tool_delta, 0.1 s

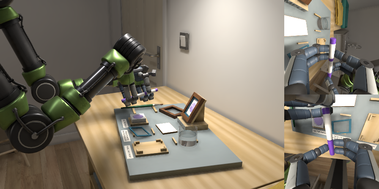R -58 315 909, 5 96 26, 41 22 -89, 9, tips 0 -14 131, 12 11 132, -12 12 132. L 23 298 931, 41 42 -81, 3 -90 -44, 6, tips 0 12 128, 12 -11 130, -12 -11 131. Base. Camera 1310, -1 30 95, 100 2 0

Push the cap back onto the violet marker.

R500500500500500500491t500513491i500492494m500491494 L500500500500500500494t500492496i500509495m500508495 B500500500
